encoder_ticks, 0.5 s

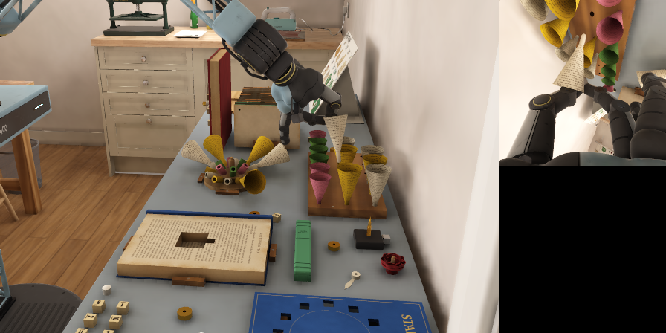R joints 10 45 -6 83 70 46 130, 955 -51 1021, 54 51 -67, -84 34 -42, 0, tips 0 -11 176, 30 108 170, 0 9 178, -30 107 170. Torso joints 488. Base. Camera 830 -1224 1379, -4 92 -38, 100 4 0
2165,2555,1975,2997,2841,2576,3522,0,0,-11,176,30,108,170,0,9,178,-30,107,170,488,0,0,2048

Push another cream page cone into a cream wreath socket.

1949,2509,1837,2976,2450,2718,3653,0,0,-3,173,30,97,176,0,-2,173,-30,96,176,488,0,0,2048
